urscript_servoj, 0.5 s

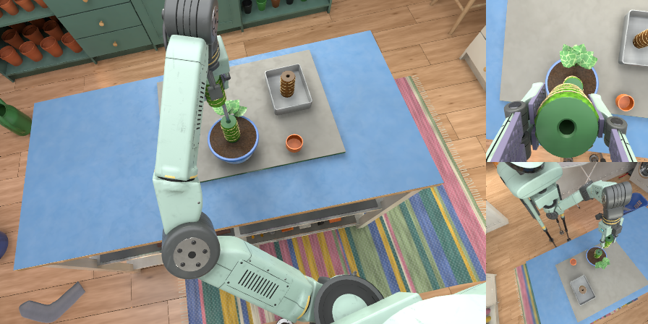R joints -51 121 65 72 72 108 154, 765 62 347, 24 -1 -97, -9 -100 -1, 46. Torso joints 612. Base. Camera 323 104 899, 39 -6 -92, -38 -92 -10
servoj([-0.8899, 2.1150, 1.1295, 1.2521, 1.2527, 1.8918, 2.6802])
rq_move(157)
set_torso([0.612])
set_base([0.000, 0.000, 0.0000])

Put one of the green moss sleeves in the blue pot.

servoj([-0.8749, 2.1102, 1.1347, 1.2714, 1.2509, 1.8785, 2.6488])
rq_move(169)
set_base([0.000, 0.000, -0.0001])
